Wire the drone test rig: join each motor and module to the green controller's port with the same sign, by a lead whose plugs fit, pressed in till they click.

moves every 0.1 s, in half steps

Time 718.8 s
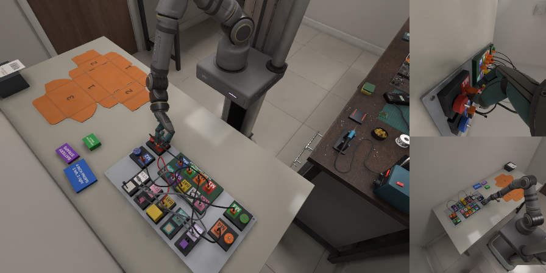C555 R467664353457570443580500440004t512528604i513551605m506538552e488562428

R500510500507500506500
R496510502499500498500
R495510504495500493500
hold
R494510502
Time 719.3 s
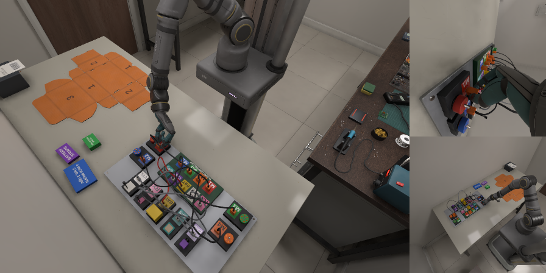C555 R467664353457570443580500440004t512528604i513551605m506538552e488563428

hold
hold
R496510502502502499500t507527488i506470484
Rt508532483i508465479
R494512502503502501500t508533482i508465478
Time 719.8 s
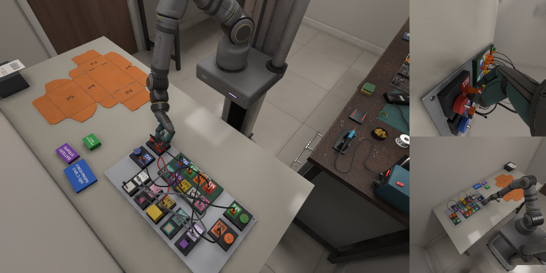C555 R467664353457570443580500440004t512528604i513551605m506538552e488563428

R494514502503502501500i508465477
R493516503502502499500
R493518503501502497500
R491518504
R491518504501500497500t506534481i508465478
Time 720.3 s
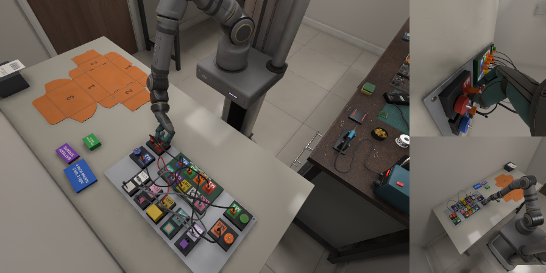C555 R467665353457570443579499439003t511529603i513551605m506538552e487563428

R493516503502500499500
R494516502503500501500
hold
hold
R495512504504502500500t509531483i508463477
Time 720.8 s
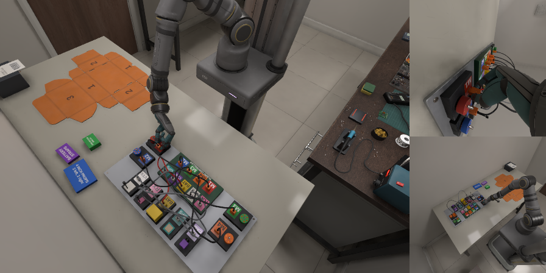C555 R467665353457570443580499439002t508531602i513553606m506538552e487564428

hold
hold
hold
Rt511531483
hold
Rt512528486i508465480
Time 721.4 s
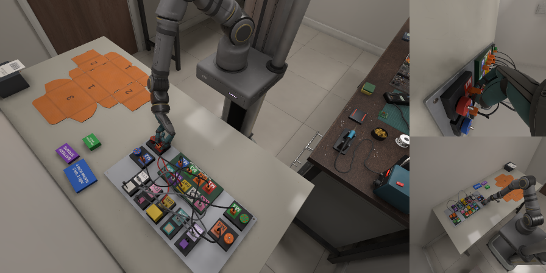C555 R467666353457570443579500439002t507531602i513553606m506538552e487564427

R493508503t511523490i506470485
R494506502t510519492i505474488
R496504502t509516494i504477490
R498504501t508514495i504479491
R500502500t508513496i503480492
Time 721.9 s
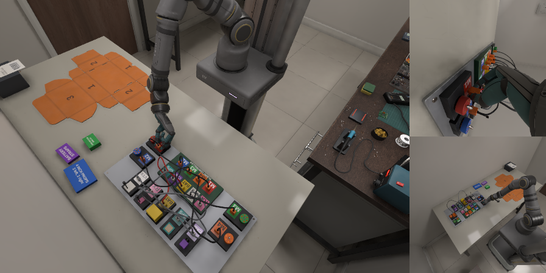C555 R467665353456570444579500439003t510530603i514553606m506538552e487563427

Rt507512496i502481493
R501502502i502483494
Rt504509498i501487496
R500504500t501503499i500496499
Rt499500500i500501500
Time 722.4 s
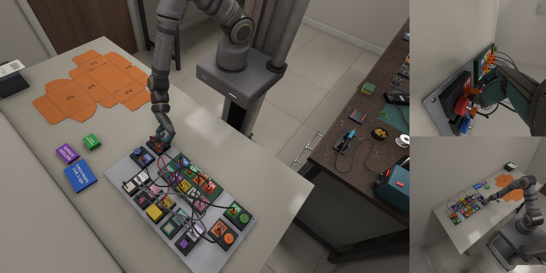C555 R467665353456571444579500439005t511527604i513552606m506538552e488563427

Rt500499500i501502500
Rt500499500i500502500
R500500500t500498500i500502500
hold
hold
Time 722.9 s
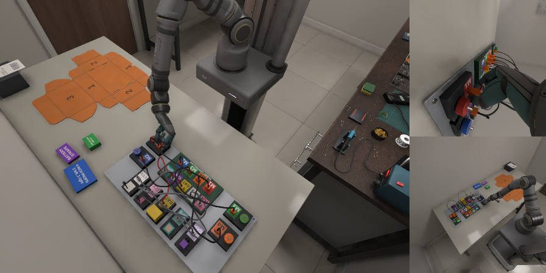C555 R467665353456571444579500439009t510525604i513556606m506538552e487563427

R500498500
R500492500
R500484500t501500500m500500501
R499474498506502493500t502499500m500499504
R496470495512504486500m500498506
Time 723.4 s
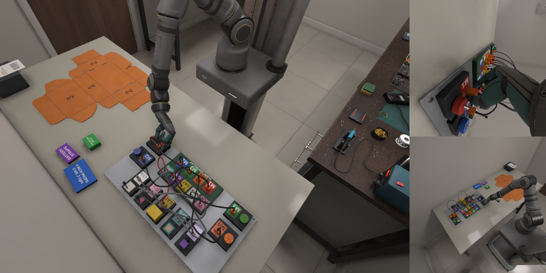C555 R467663353457571445579500439009t511525604i513556606m506537554e489562428

R495470493515506480500t502499501i500499500m500499506
R493478494515506480500t501499501m500500505
R495486498511504484500m500501504
Ri499500499m500500502
R498498501503502497500m500500502
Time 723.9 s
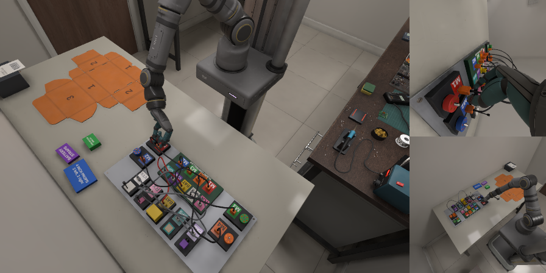C555 R467659352464581453577497436010t512523605i513555606m506537561e492559426

hold
hold
hold
Rt500505500i500496501
R501498502
Rt500505500i500495500
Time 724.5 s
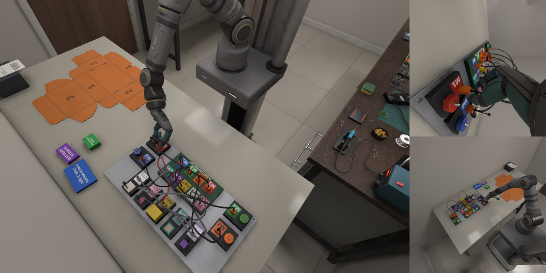C555 R467659352464581454576497435006t512526605i513553606m506536563e492559426

Ri501496499
R500500500t501507498i502492498m500500499
R500502500t500501499i500498499m499500500
Rt501505498i501495498m500500499
R500504500t501508497i501492497m500500497
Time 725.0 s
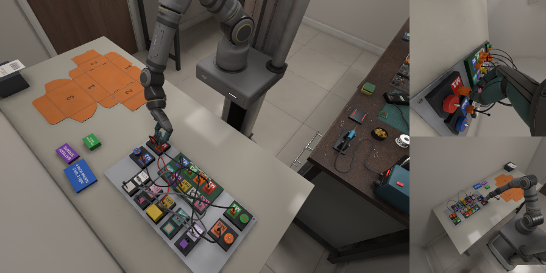C555 R467659352464581454576497435000t513532603i514546604m505536562e492559426

R498506501497502499500t501511496i502490496
R499506503496504495500m500500497
R497508503495506493500i501492497m500500497e487510510
R497510503497506493500e485510511
R498510501498506494500m500500497e488510507
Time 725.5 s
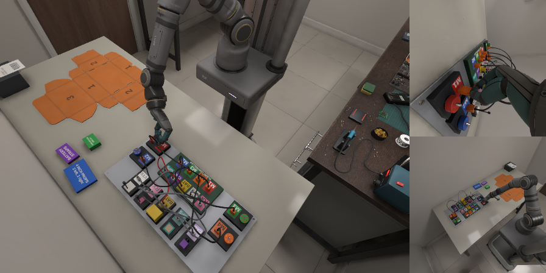C555 R466660352465580452574493433000t513534603i514544604m506537557e491560427

R500510500498504496500
Rm500500497
hold
hold
Rm500501498
hold
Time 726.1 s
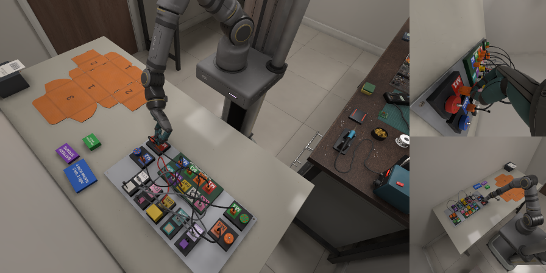C555 R466660352465580452573492432000t512534603i514544604m506537553e490560428

R501510502498504496500
R502508504497508493500
hold
R502510504498504494500
R503510503
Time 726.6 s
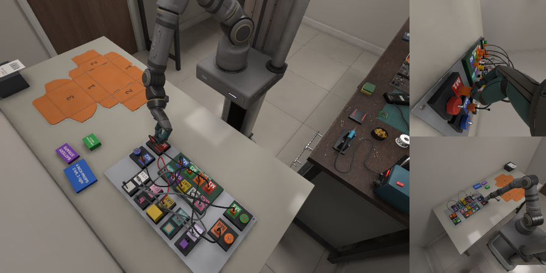C555 R467660353465580451570488430000t512534602i514544604m506538553e490560429

R503512503498502496500
hold
R500514500500504496500
hold
R500512500501502497500
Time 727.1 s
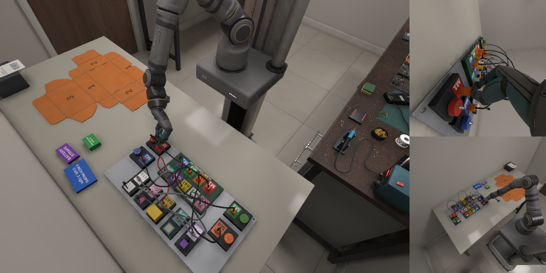C555 R467660353466580451569486429000t511535602i514545604m506538553e489561429

hold
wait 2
R500514500501502497500
R500516500500504496500
R501518502498506496500
R499518503498506496500
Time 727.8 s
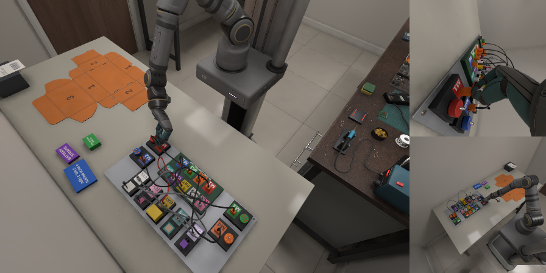C555 R467660353466580450567484428000t510536602i514545604m506538553e489561430

R499518503500506496500
R496520502500506496500
hold
hold
Rt504506498i502490496
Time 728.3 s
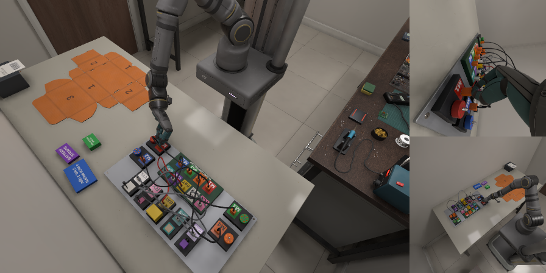C555 R467661353466580450565482426000t510537602i514546604m506538553e488562430

hold
hold
R496514502
R494516502
hold
R493518503
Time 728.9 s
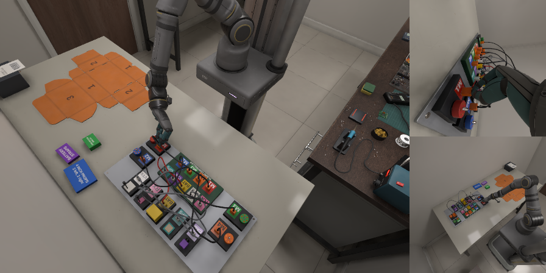C555 R467661353466579450565482426000t510537602i514546604m506538553e488562430

R493520503
R493522503
hold
R496522500
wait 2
R496524500
hold
R496526500
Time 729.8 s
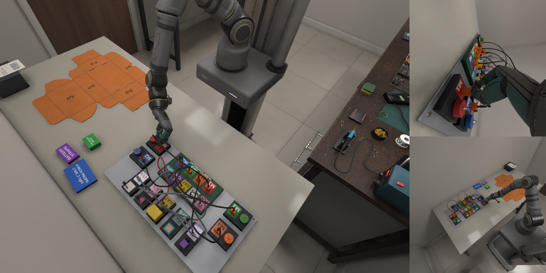C555 R467661354466579449565481426000t510537602i514546604m506538553e487562430

R494528501
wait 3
R497512499
R500500500
R500496500t503502500i501494498m500500502
R500494500t503495502i500501500m500499506
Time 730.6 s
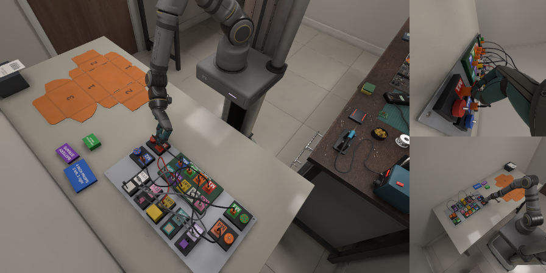C555 R467661354466580451565482426000t510537602i514546604m506538554e488561430

R502490504t502490503i499506501m500500506
R505486507t502489502i498507501m500499507
R509480516i499507501
R518472527i499503500
R534452548t500499500m500500501
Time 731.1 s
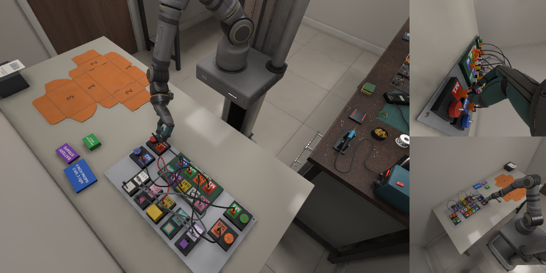C555 R469657357465580451565483426006t513526604i513553605m506536562e491558432

R548432571i500499500
R559418586
R563412590501500497500
R562406589507500495500
R560402583513500490500t500497500i500504500
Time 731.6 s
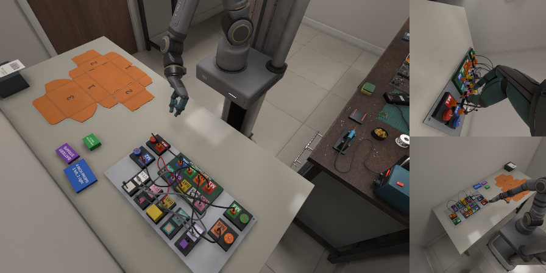C555 R481639374466581452564483425006t513526604i513553605m506536562e512543441

R551394574520500485500t500491500i500509500
R543390564525500483500t500486500i500514500
R528406545523500483500t500483500i500517500
R516430526519500488500t500482500i500518500
R504460509t500481500i500518500
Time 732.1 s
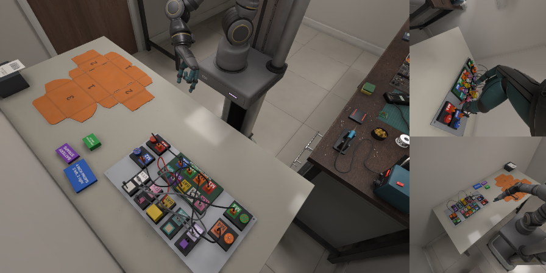C555 R489620385474590464563487423038t512505605i513575606m506536562e542539448

R499482503t500482499i500517498
hold
hold
hold
hold
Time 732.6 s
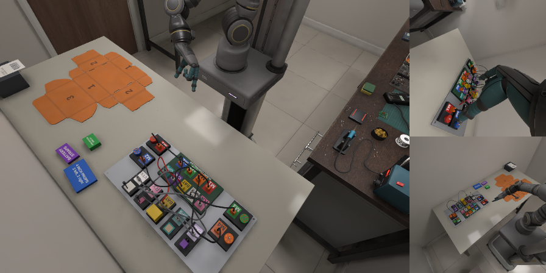C555 R489619385475590465563488423059t512490603i513587605m506536562e543539448

hold
R497500499
hold
hold
hold
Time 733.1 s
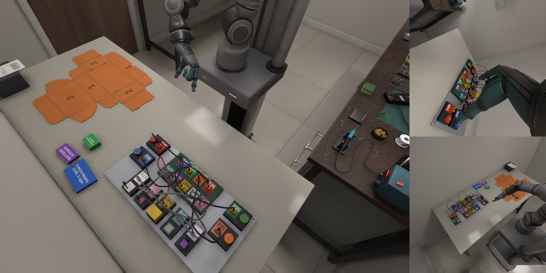C555 R489619385475590465563488423059t512490603i513587605m506536562e543539448

done
